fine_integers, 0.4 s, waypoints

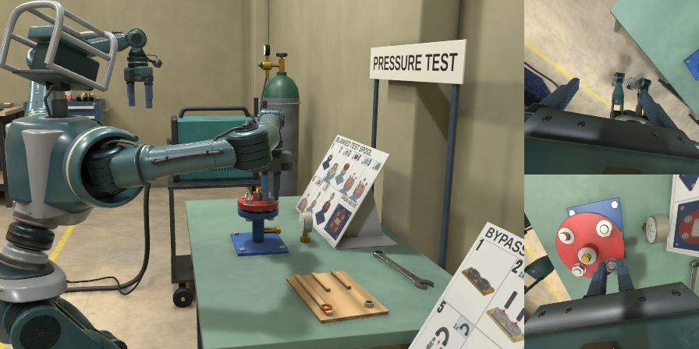R 494 -256 151, 1 1 -100, 89 -45 0, 18. L 390 284 378, 0 0 -100, 0 -100 0, 110. Base. Camera -413 -1280 499, 64 74 -21, 76 -65 0
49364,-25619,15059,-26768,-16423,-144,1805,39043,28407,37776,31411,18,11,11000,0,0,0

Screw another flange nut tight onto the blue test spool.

49394,-25573,15059,-27140,-15806,-146,1004,39052,28394,37791,31413,14,10,11000,-9,-11,-1
